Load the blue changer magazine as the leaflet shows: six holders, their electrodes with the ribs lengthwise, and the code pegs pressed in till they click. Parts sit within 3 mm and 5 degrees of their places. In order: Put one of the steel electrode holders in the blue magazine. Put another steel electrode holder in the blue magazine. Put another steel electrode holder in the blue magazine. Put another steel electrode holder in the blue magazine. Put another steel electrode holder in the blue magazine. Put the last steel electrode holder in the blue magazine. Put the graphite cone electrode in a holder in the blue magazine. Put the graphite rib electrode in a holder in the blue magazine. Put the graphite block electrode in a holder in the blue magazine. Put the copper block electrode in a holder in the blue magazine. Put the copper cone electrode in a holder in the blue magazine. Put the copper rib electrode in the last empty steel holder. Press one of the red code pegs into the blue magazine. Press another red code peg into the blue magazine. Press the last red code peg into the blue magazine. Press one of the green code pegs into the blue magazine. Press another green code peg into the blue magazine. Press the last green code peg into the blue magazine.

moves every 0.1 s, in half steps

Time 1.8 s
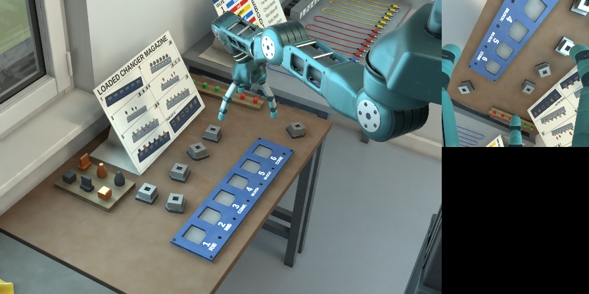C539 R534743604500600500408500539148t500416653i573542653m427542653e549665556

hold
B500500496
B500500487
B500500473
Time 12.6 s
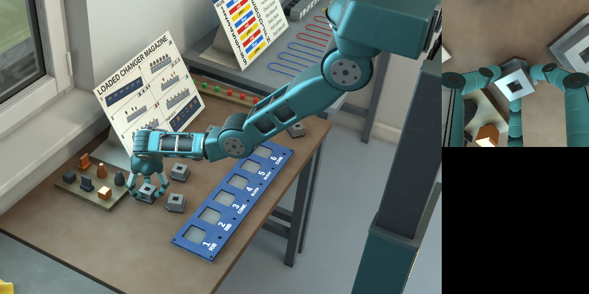C539 R466803579500600500512500401043t500470653i525514652m473516653e527721542

Rt500505498i494496497m507496497
Rt500513494i486492492m518490491
Rt500521489i478487486m527484484
R500500500i479488488
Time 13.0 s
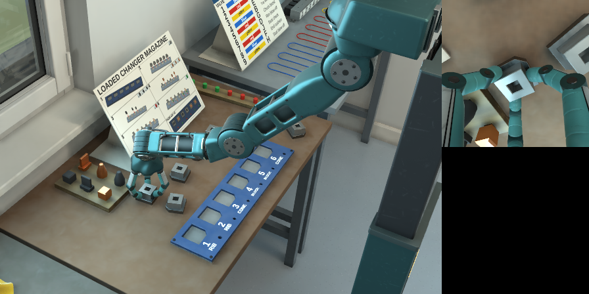C539 R466804579500600500512500401039t500471651i521512650m475515652e527721542

hold
Rt500520491i480489490
hold
R499496502
R499492502
R499476502
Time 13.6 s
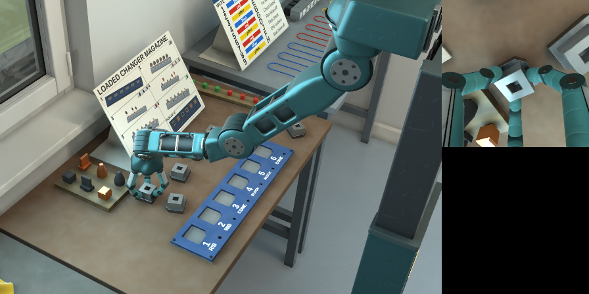C539 R466803579500600500512500401038t500471651i521512650m475515652e527722542

R501458498501504498500
R512442488510514495500
R526432476519524488500
R550436465522528488500i481489490m526484485
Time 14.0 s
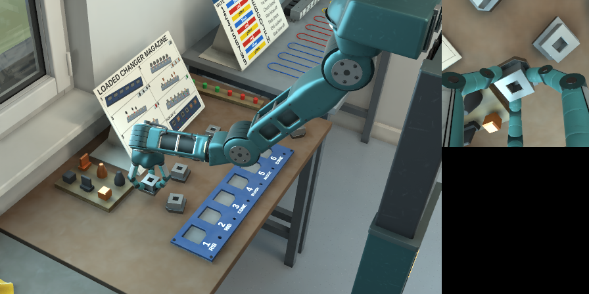C539 R470791576505599509501509400038t500471651i521512650m475515652e530725538

R571448457519524493500m526484485
R598470455504514500500m526483485
R613486457490504505500m526483485
R623502461483494508500m526483485
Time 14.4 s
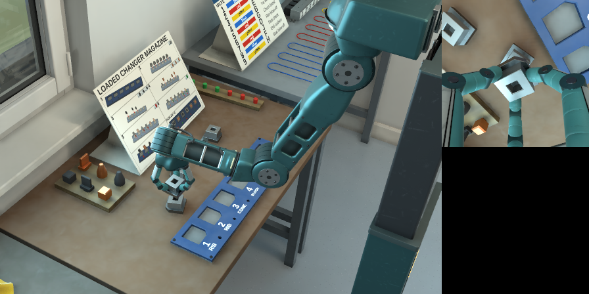C539 R490786567504600509493509401038t500471651i521512650m475515652e547735531

R619514463485490509500m525483485
R609530464487488506500m525483485
R588540467492490502500m525483485
R560544476494494499500m525483485
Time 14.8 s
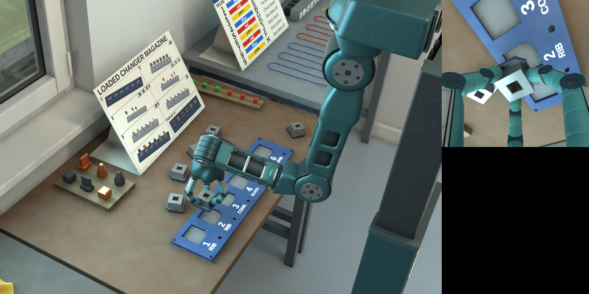C539 R511792560500600502500502400038t500471651i521512650m475515652e573741526

R531538488496496500500m525483485
R512524496m525483485
Rm525482485
Rm525482485
R500498500i482489491m525482485
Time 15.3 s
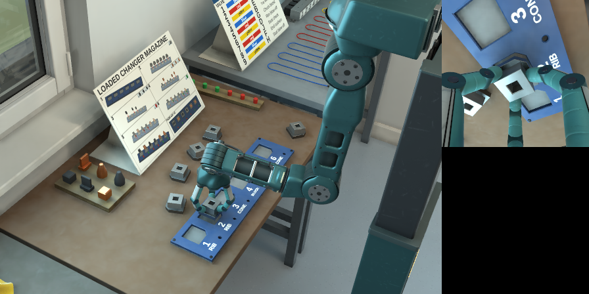C539 R513797559500600500502500400038t500471651i521512650m475515652e578741525

Rm525482485
R500506500501500503500m525482485
R499512497m525482485
R501516498501502503500m525482485
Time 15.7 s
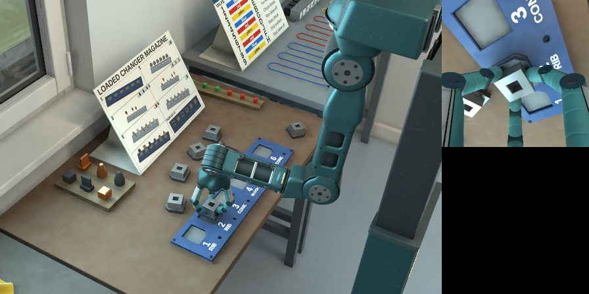C539 R513798559499600500502500400038t500471651i521512650m475515652e578741525

R500516500m525482485
R500516500499500502500m525482485
R500514500m525482485
Rm525481485
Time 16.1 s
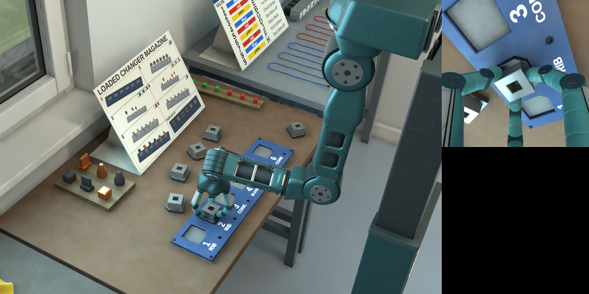C539 R513802559498600500501500400038t500471651i521512650m475515652e578741525

Rm525481485
Rm525481485
Rm525481485
R500502500t500516494i486492494m519485490
Rt500505498i495497498m507495497
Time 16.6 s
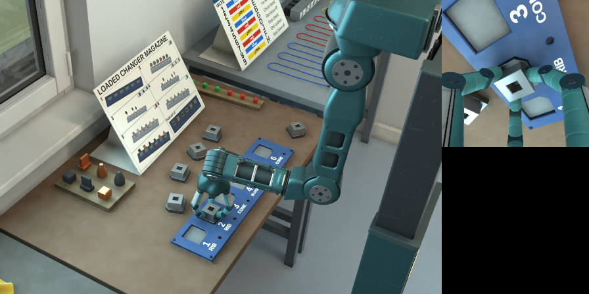C539 R513802559498600500501500400038t500471651i521512650m475515652e578741525

R500502500t500499500i501500500m499500500
Rt500499500
R500498500t500499500i501501500m499501500
R500482500t500498500i502501500m499501500
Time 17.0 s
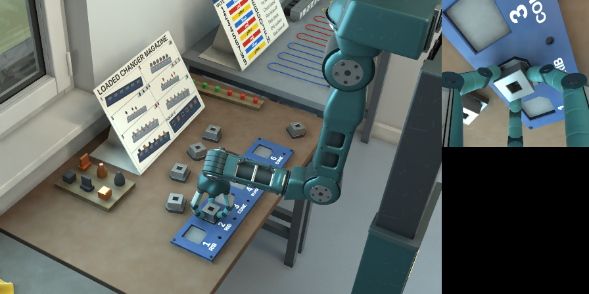C539 R513802559498600500501500400044t500469652i523513651m472516652e578741525

R499462502t500495500i506504500m496502500
R495450509501502498500t500494500i507504501m496502500
R487448520499506497500t500496500i507504501
R471458548500512496500t500499500i504502501
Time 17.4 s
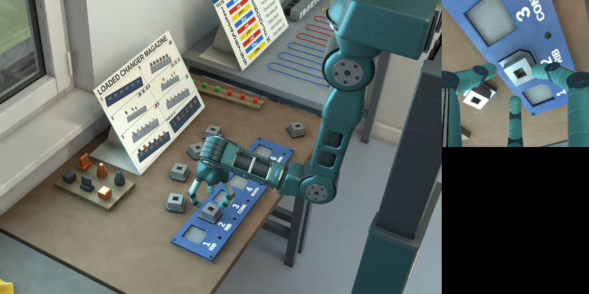C539 R511792562498600500498500400056t500463652i530517651m468518652e576741526

R454472578500518496500t500500501
R444488599500522496500i501501501
R440496609501522498500
R438502612502522501500
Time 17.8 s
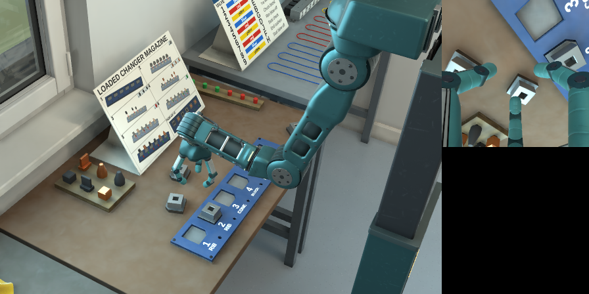C539 R500790582501600500483500401057t500463653i532518652m468518652e558738535

R442504610502520501500
R449506598502520501500
R458508580502518501500
R471520550502512501500
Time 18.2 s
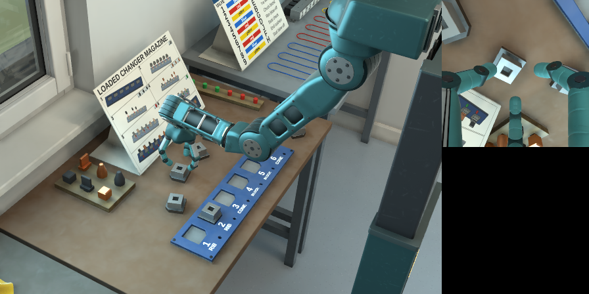C539 R490792601501600499470500405057t500463653i532518653m468518652e541729548

R484526526
R496520507502502501500
R500508500
hold
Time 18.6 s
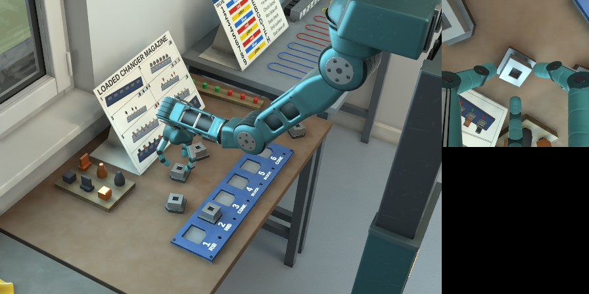C539 R489795603500600500469500405057t500463653i532518653m468518652e537726551

hold
R498518499
R498536499
R498544499
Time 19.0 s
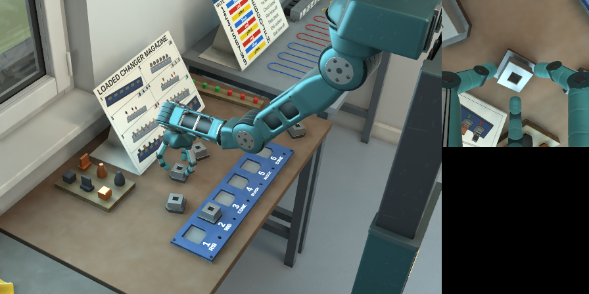C539 R488800603500600500469500405057t500463653i532518653m468518652e537725552

R500538500
R500524500
R500508500
hold
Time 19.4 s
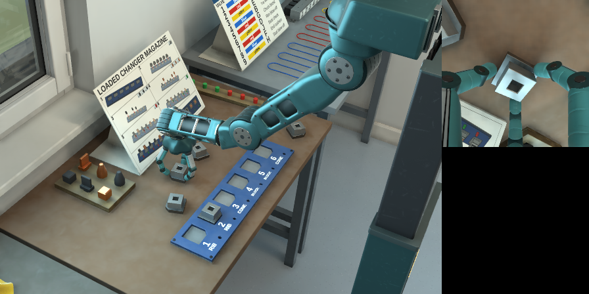C539 R488804603500600500469500405057t500463653i532518653m468518652e535723553

hold
Rt500503500i497499500m502499500
Rt500509500i493496500m507496500
Rt500512500i489494500m510494500
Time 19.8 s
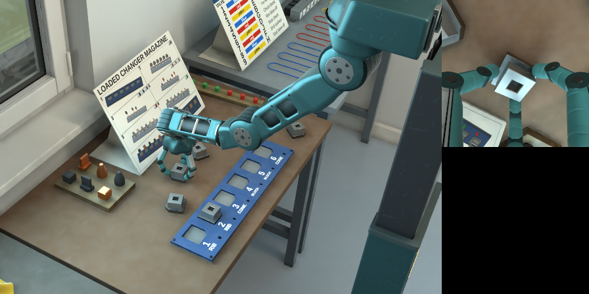C539 R488804603500600500469500405049t500469653i529517653m472516652e535724553

Rt500504500i496498500m507496501
Rt500502498i493496497m505497498
Rt500503497i491495495m507496496
Rt500504497i489494495m508496495
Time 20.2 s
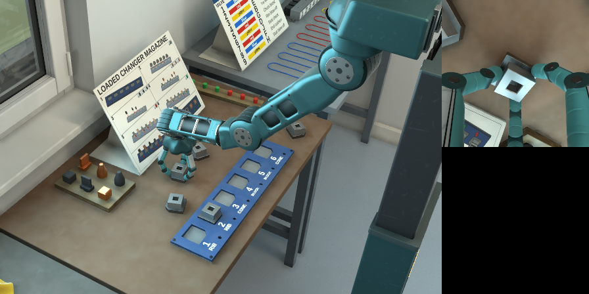C539 R488804603500600500469500405046t500472651i529517653m472516652e535724553

Rt500505498i488493495m509495496
Ri487492495m510494496
R500496500t500506498i486492495m511493496
R500492500t500507498i485491494m512493495
R500478500501502503500m513493495
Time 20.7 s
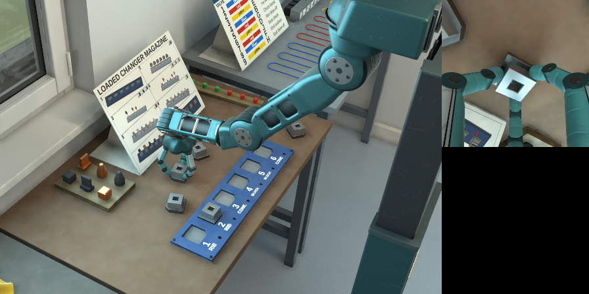C539 R488804603500600500469500405041t500474651i526515652m474515651e535724552

R498464499500508504500t500509497i485491494m514492495
R498462492497526512500i484491494m515491495
R498468485496544518500t500510497i483490493m516491494
R497478482494562525500t500511496i482490492m517490492
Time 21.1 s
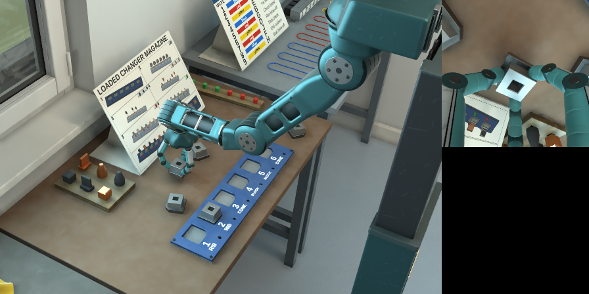C539 R488797601492600499453496412040t500474651i526515652m474515652e539726551

R495484481493572526500i481489492m518489492
R494488482491576525500t500512495i480488491m519489491
R493490481490578524500t500513494i479488490m520488490
R491488480490578524500t500514494i478487489m521488490
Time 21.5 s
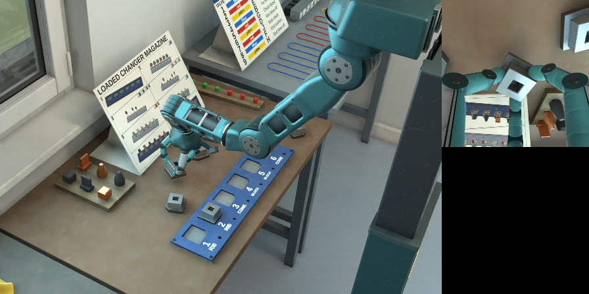C539 R486795597474596503417479448039t500475651i525515652m474515652e541728550

R492488479488576523500i477487489m522487489
R489486477487576525500t500515494i476486488m523487489
R488486474487576525500t500516493i475486487m524486488
R490482470489576526500t500517492i474485486m525486487
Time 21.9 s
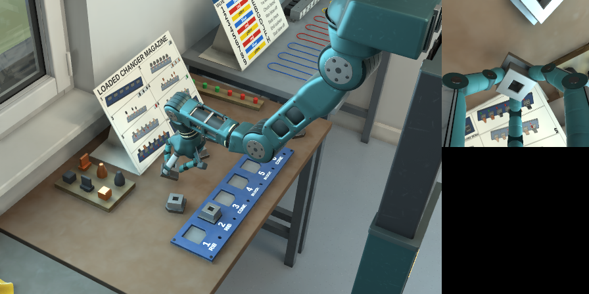C539 R483792593462591514408461501039t500475651i525515652m475515652e544730548

R492478467490574524500m526485486
R500476462490574524500
R506474457490574524500
R515476446485574521500
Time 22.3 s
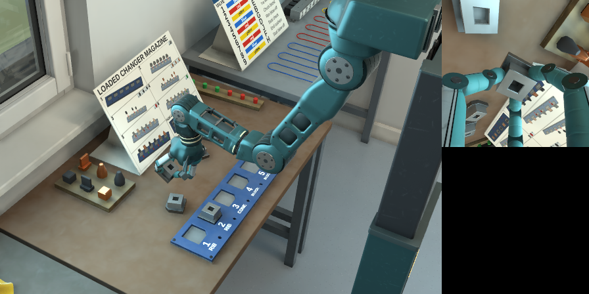C539 R483788585458586530430448549039t500475651i525515652m475515651e551734542

R520480437481574516500
R524488428475572510500
R527498418470572503500
R530508413464572497500
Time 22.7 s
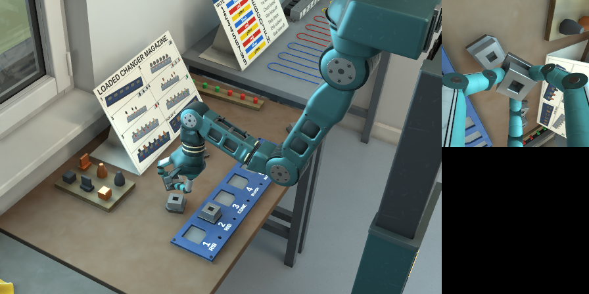C539 R487785571469588535469456584039t500475651i525515652m475515651e558738536

R534516411463570491500
R538522415461570490500
R543524419460570489500
R543526426460570489500
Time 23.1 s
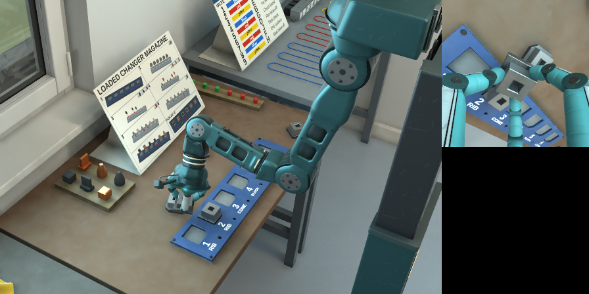C539 R496790553490597520514482597039t500475650i525515652m475515651e564740532

R539528430464564490500
R530532448472548492500
R517532468482530496500
R508520486491516499500
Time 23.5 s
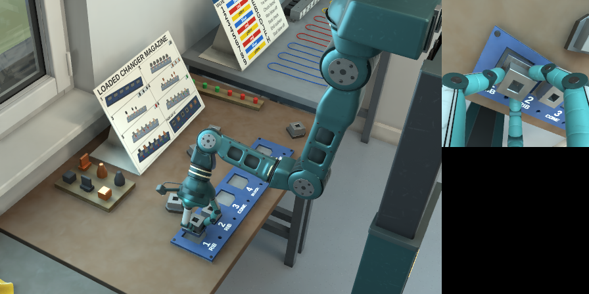C539 R502797541500600501547499588038t500476650i525515652m475515651e571741529

hold
hold
hold
R500508500500498500500
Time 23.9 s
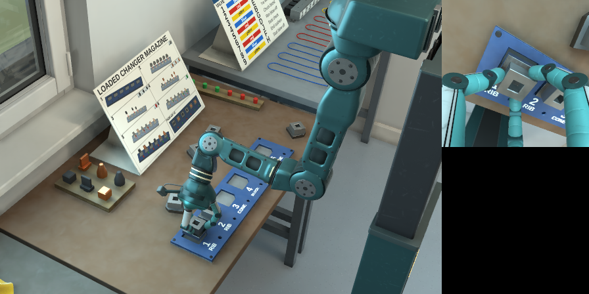C539 R502797540500600500549500587038t500476650i525515652m475515651e572741528

R498518499500496500500
R498522499
R500518500
hold
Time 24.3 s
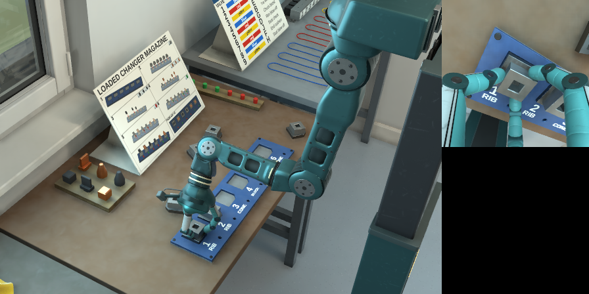C539 R502802540500600500548500588038t500476650i525515652m475515651e571741528

hold
Ri473485486m526486486
hold
R500502500t500512495i479489490m520489491
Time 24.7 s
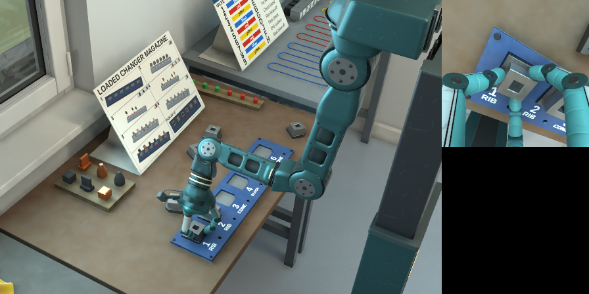C539 R502802540500600500548500588038t500476650i525514652m475515651e571741528

Rt500504499i493496498m507496498
Rt500499500i501500500m499500500
Rt500499500
R500498500t500498500i501501500m499501500
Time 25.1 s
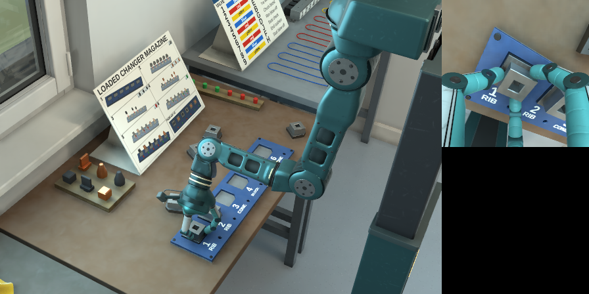C539 R502802540500600500548500588042t500474651i527516652m473516652e571741528

R500482500t500498500i501501500m499501500
R500462500t500493500i505503500m495503500
R496448507500502500500t500492501i505503500m494503500
R491448518500504500500t500493501i503502500m496502500
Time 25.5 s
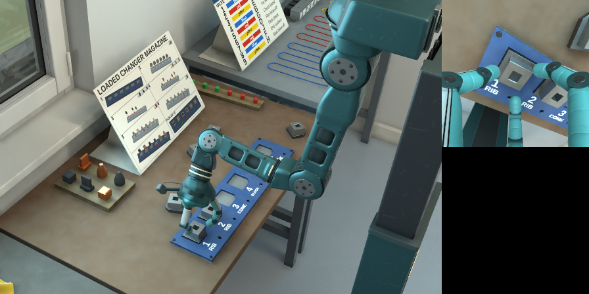C539 R502794541499600500549500587054t500467651i531518652m468518652e571741528

R476460542500508500500t500496501m499501500
R462476566498510499500t500497501
R450492592498514499500
R448500604500516500500
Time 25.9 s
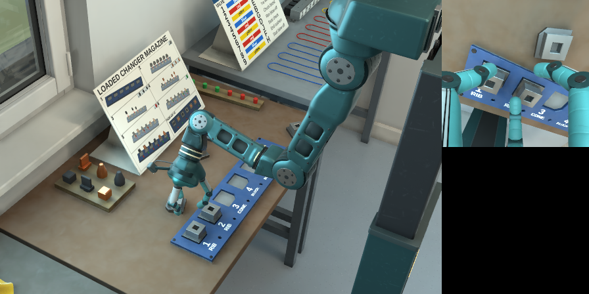C539 R494790556500600499556501583057t500463652i532518652m467519652e562739535

R454506594503514499500
R465508572503512499500
R480520544
R491528523502504501500
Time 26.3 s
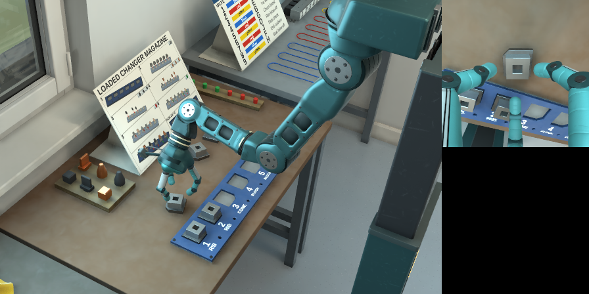C539 R487793569500600500561500579057t500463652i532518652m467519652e552734544

R499522506
hold
hold
hold
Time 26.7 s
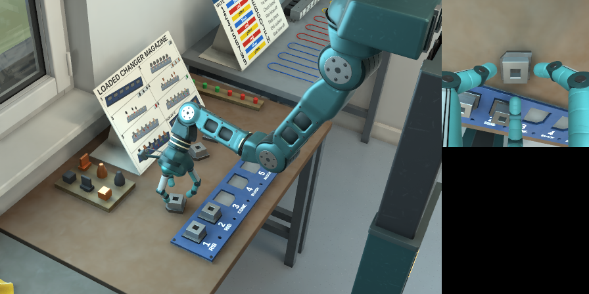C539 R487795569500600500562500579057t500463652i532518652m467519652e552734545

R500516500
R499534502498502499500
R499542502
R499538502
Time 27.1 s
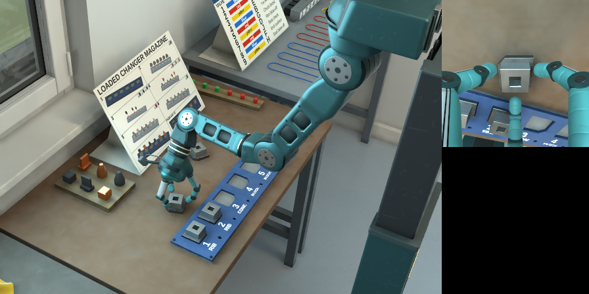C539 R487802570501600500563500578057t500463652i532518652m467519652e551734545

R500524500
hold
hold
hold
Rt500503500i498499500m502499500
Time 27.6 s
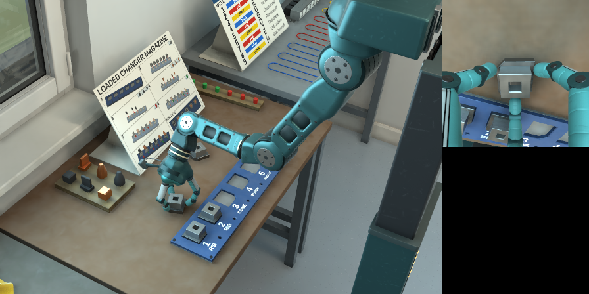C539 R487804570500600500562500578057t500463652i532518652m467519652e550734546

Rt500508500i493496500m506496500
Rt500512500i490494500m509495500
Rt500507500i491495500m510495500
Rt500504498i496498498m503498499
